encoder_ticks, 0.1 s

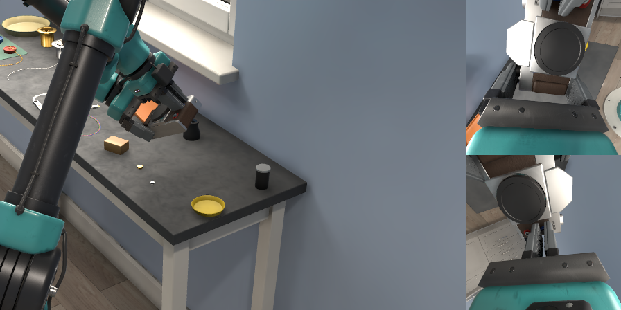R joints -32 41 112 -75 63 -2, 625 -37 223, 46 -52 -72, 87 10 48, 8. L joints -5 42 98 77 36 -161, 648 33 148, 36 -81 -45, -88 -14 -46, 83. Camera -548 -959 945, 73 48 -49, 58 -81 7
1682,2509,3326,1196,2770,2023,8,1994,2530,3164,2925,2460,218,83

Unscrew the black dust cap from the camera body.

1682,2508,3327,1192,2772,1727,0,1996,2529,3164,2928,2465,216,71
